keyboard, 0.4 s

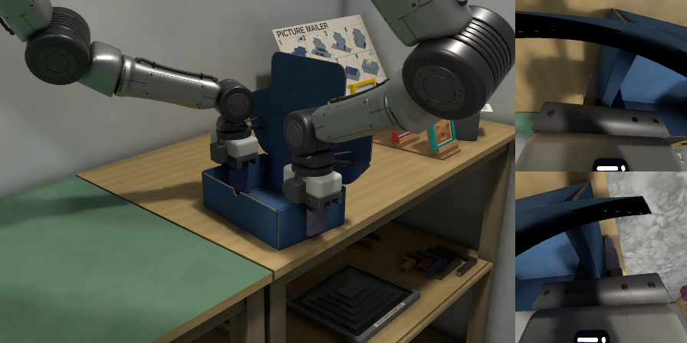R 84 463 911, 0 100 1, 61 1 -79, 16. L -54 457 1088, 0 100 0, 61 0 -79, 9. Base. Camera 488, -1 37 93, 100 2 0

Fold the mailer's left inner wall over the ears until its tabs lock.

L> d6 f2 s8 z29
